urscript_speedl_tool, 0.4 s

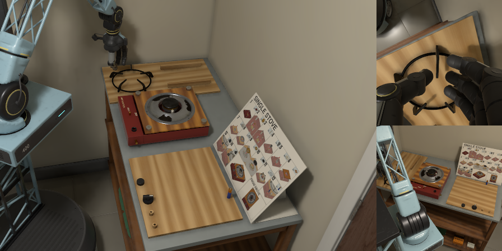R -260 1142 1746, 4 99 10, 19 -10 98, 20, tips 0 -23 176, 30 20 178, 0 21 178, -30 20 178. Base. Camera 1247, 5 65 75, 100 -8 0

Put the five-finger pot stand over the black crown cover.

speedl(in_tool([0.002, 0.004, -0.001, 0.01, 0.00, -0.01]), a=5)
rq_move(222)
set_thumb([0.000, 0.000, 0.000])
set_index([0.000, 0.000, 0.000])
set_middle([0.000, 0.000, 0.000])
set_ring([0.000, 0.000, 0.000])
set_base([0.000, 0.000, 0.000])
